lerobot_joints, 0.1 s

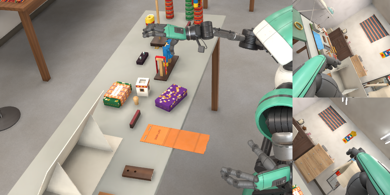R joints 82 37 -48 113 24 -56 32, 653 -48 1088, 75 14 -65, 54 43 72, 96, tips 15 -36 107, 21 130 107, 4 130 108, -13 131 105, -31 126 83. L joints -4 19 121 139 107 -90 83, 177 481 1120, 92 -39 7, -40 -90 16, 96, tips 15 12 123, 21 -106 124, 4 -106 125, -13 -107 122, -28 -104 102. Torso joints 146. Base. Camera 59 1160 1913, 38 -67 -63, -91 -41 -11
{"right_j1.pos": 82.2, "right_j2.pos": 37.3, "right_j3.pos": -48.4, "right_j4.pos": 112.7, "right_j5.pos": 24.3, "right_j6.pos": -56.0, "right_j7.pos": 31.9, "right_grip.pos": 100, "right_thumb_x.pos": 15.0, "right_thumb_y.pos": -35.8, "right_thumb_z.pos": 106.6, "right_index_x.pos": 21.1, "right_index_y.pos": 129.6, "right_index_z.pos": 107.2, "right_middle_x.pos": 3.8, "right_middle_y.pos": 130.3, "right_middle_z.pos": 108.2, "right_ring_x.pos": -12.7, "right_ring_y.pos": 130.9, "right_ring_z.pos": 104.9, "right_little_x.pos": -30.9, "right_little_y.pos": 125.5, "right_little_z.pos": 82.7, "left_j1.pos": -4.5, "left_j2.pos": 19.0, "left_j3.pos": 121.0, "left_j4.pos": 138.5, "left_j5.pos": 106.8, "left_j6.pos": -89.8, "left_j7.pos": 83.1, "left_grip.pos": 100, "left_thumb_x.pos": 15.0, "left_thumb_y.pos": 12.0, "left_thumb_z.pos": 123.1, "left_index_x.pos": 21.1, "left_index_y.pos": -105.6, "left_index_z.pos": 124.2, "left_middle_x.pos": 4.0, "left_middle_y.pos": -106.2, "left_middle_z.pos": 125.3, "left_ring_x.pos": -12.6, "left_ring_y.pos": -106.9, "left_ring_z.pos": 121.5, "left_little_x.pos": -28.1, "left_little_y.pos": -104.4, "left_little_z.pos": 102.2, "t1.pos": 145.5, "forward.pos": 0.0, "left.pos": 0.0, "turn_left.pos": 0.0}

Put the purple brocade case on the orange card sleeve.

{"right_j1.pos": 86.2, "right_j2.pos": 38.4, "right_j3.pos": -51.2, "right_j4.pos": 112.3, "right_j5.pos": 33.2, "right_j6.pos": -65.0, "right_j7.pos": 46.7, "right_grip.pos": 100, "right_thumb_x.pos": 14.9, "right_thumb_y.pos": -36.0, "right_thumb_z.pos": 106.4, "right_index_x.pos": 21.0, "right_index_y.pos": 129.6, "right_index_z.pos": 107.2, "right_middle_x.pos": 3.9, "right_middle_y.pos": 129.6, "right_middle_z.pos": 108.9, "right_ring_x.pos": -12.6, "right_ring_y.pos": 131.0, "right_ring_z.pos": 104.8, "right_little_x.pos": -30.9, "right_little_y.pos": 125.7, "right_little_z.pos": 82.7, "left_j1.pos": -4.5, "left_j2.pos": 19.1, "left_j3.pos": 121.0, "left_j4.pos": 138.5, "left_j5.pos": 106.9, "left_j6.pos": -89.8, "left_j7.pos": 83.2, "left_grip.pos": 100, "left_thumb_x.pos": 15.0, "left_thumb_y.pos": 12.0, "left_thumb_z.pos": 123.1, "left_index_x.pos": 21.1, "left_index_y.pos": -105.6, "left_index_z.pos": 124.2, "left_middle_x.pos": 4.0, "left_middle_y.pos": -106.2, "left_middle_z.pos": 125.3, "left_ring_x.pos": -12.6, "left_ring_y.pos": -106.9, "left_ring_z.pos": 121.5, "left_little_x.pos": -28.1, "left_little_y.pos": -104.4, "left_little_z.pos": 102.2, "t1.pos": 145.2, "forward.pos": 0.0, "left.pos": 0.0, "turn_left.pos": 0.0}
